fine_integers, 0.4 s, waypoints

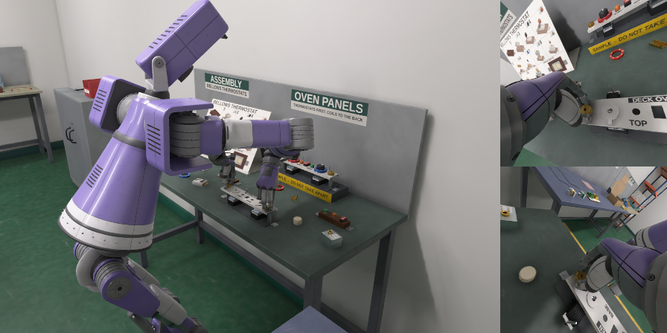R 405 -133 872, 0 0 -100, -87 -50 0, 19, tips 15 30 125, 24 63 126, 6 64 126, -10 40 66. L 404 109 870, 0 0 -100, -87 -50 0, 20, tips 15 -29 125, 24 -62 126, 7 -65 125, -10 -41 66. Base. Camera -408 -996 1493, 60 71 -37, 77 -64 0
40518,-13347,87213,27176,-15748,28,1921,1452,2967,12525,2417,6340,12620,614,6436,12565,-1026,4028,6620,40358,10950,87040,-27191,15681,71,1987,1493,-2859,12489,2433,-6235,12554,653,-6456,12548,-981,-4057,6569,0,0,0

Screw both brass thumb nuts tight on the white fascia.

40402,-13342,87214,23098,-21257,31,160,1718,4953,11872,2250,5185,12247,619,5688,12202,-1026,4028,6320,40443,10990,87026,-23189,21233,-12,160,1616,-4688,11908,2212,-5396,12251,555,-5691,12216,-981,-4057,6269,-4,14,0
